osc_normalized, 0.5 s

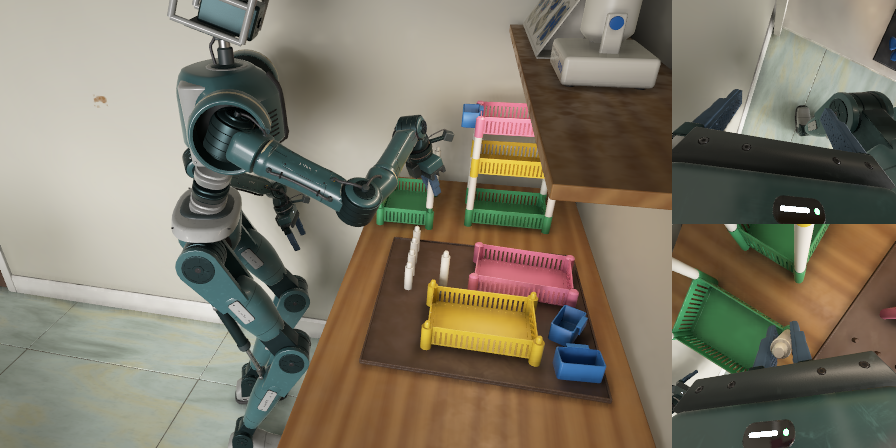R 553 -35 924, 37 19 -91, 45 -90 0, 18. L 167 331 560, 35 -11 -93, -17 -98 6, 110. Base. Camera 223 -1310 1554, 4 87 -50, 100 -6 -2

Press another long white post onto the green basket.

[0.009, 0.004, -0.169, 0.000, 0.000, 0.000, 1.00, 0.000, 0.000, 0.000, 0.000, 0.000, 0.000, -1.00, 0.000, 0.000, 0.000]
